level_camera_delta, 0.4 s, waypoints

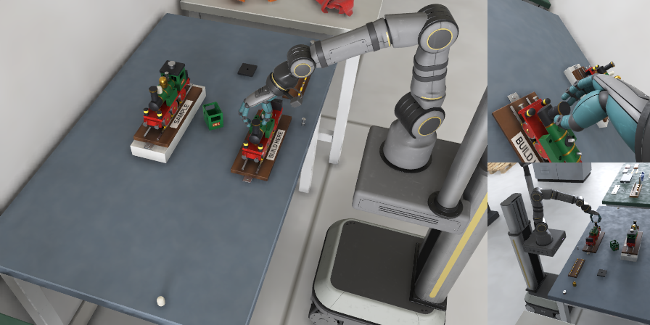R 26 906 980, 0 100 0, -100 0 2, 28, tips 12 19 104, 21 60 105, 5 60 105. Base. Camera 1061, -1 74 68, 100 1 0

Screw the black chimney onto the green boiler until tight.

R500500500500499500496t501503500i499496500m500497500 B500499500
